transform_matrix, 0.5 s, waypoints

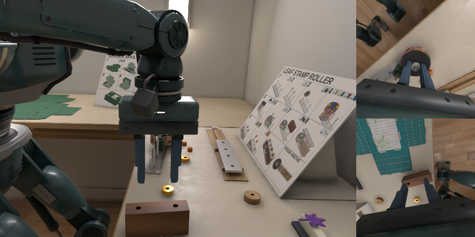R 400 -311 130, 0 0 -100, -100 -6 0, 40. L 401 116 70, 1 -1 -100, 79 62 0, 21. Base. Camera 410 -676 328, 5 96 -28, 100 -4 3
right matrix: 0.060 -0.998 -0.003 0.400 -0.998 -0.060 0.000 -0.311 0.000 0.003 -1.000 0.130; gripper: 0.040
left matrix: -0.615 0.788 0.006 0.401 0.788 0.615 -0.008 0.116 -0.009 0.000 -1.000 0.070; gripper: 0.021
base: 0.000 0.000 0.000

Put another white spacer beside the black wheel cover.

left matrix: -0.616 0.788 0.005 0.401 0.788 0.616 -0.007 0.116 -0.009 -0.001 -1.000 0.062; gripper: 0.019
